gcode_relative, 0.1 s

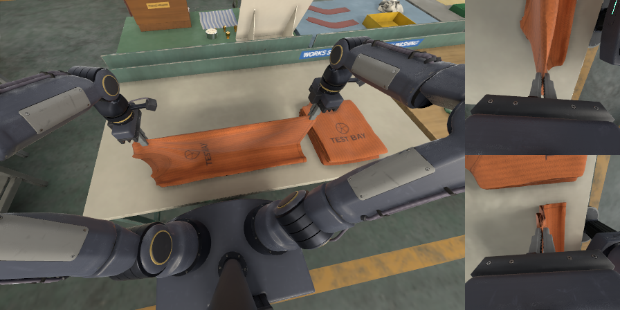R 396 -377 211, -1 0 -100, -100 0 1, 3. L 389 228 210, 0 -1 -100, -100 1 0, 4. Base. Camera 36 -12 673, 47 -8 -88, -18 -98 0

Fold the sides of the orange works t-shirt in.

T1 G91 G1 X-7.3 Y-0.1 Z5.2 A0.0 B0.0 C0.0 S0.0
T2 G91 G1 X-7.0 Y0.2 Z5.1 A0.0 B0.0 C0.0 S4.0
